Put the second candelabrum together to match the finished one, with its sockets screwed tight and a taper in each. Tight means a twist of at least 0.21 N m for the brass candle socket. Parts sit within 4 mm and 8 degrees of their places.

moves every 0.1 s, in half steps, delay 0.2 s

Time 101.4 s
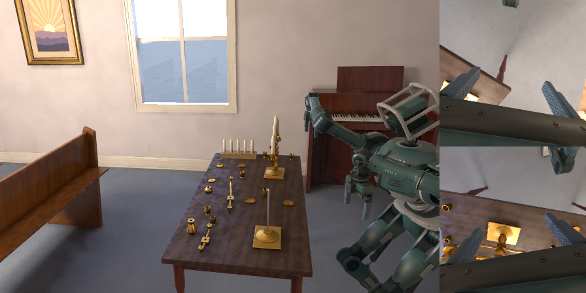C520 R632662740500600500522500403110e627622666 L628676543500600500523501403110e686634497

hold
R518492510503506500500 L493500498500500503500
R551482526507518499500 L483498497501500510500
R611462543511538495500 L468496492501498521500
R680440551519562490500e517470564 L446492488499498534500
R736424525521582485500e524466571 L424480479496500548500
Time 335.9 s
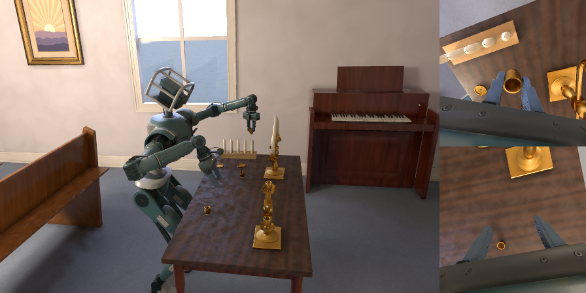C520 R494676612541591492481500402073e404647590 L550677810500600499575500434029e487647842

B499483489
B499480487
B499477485
L499498499 B499475483
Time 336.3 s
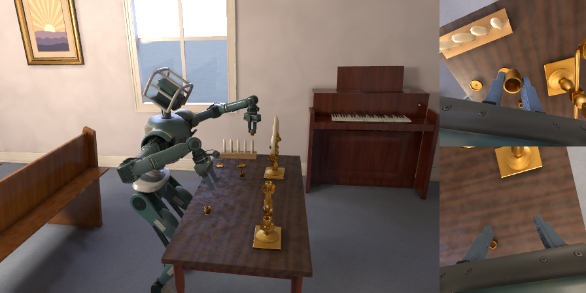C520 R488676602541591490478500402073e398647584 L551677798500600499573500432029e489647832

B498473481
B498471480
B498469479
B498467478
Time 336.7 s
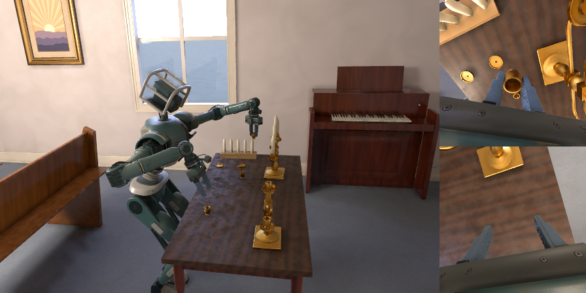C520 R480676588540591488473500404073e387647574 L551677781500600500569500428029e492647816

B498466477
B497464476
B497463476
B497462475
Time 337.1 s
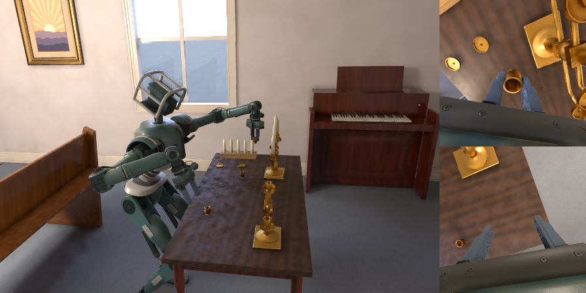C520 R464676568539591485466500406073e372647562 L551677754500600500564500423029e494647796

B498462474
B498462474
B497462474
B497461474
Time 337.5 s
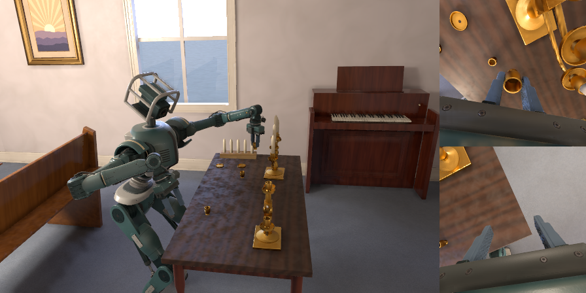C520 R449676551538591483459500409073e355647549 L549677731500600500558500419029e495647774

B497461474
B497462474
B498463474
B498464475
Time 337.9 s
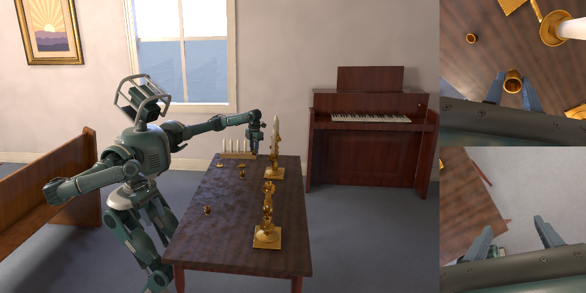C520 R430676532537591480452500412073e336647539 L544677704500600500551500414029e494647751

R500500500 B498464476
B497466477
B498468479
B498470480
